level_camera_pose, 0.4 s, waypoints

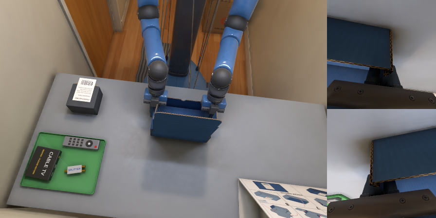R -1 865 368, -5 91 -41, 99 0 -12, 13. L 237 861 338, -5 91 -41, 99 0 -12, 13. Base. Camera 896, 4 91 41, 100 -5 0
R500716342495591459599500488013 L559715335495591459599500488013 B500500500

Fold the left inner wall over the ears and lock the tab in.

R499716342495591459599500488040 L559719334495591460599500488011 B500501501
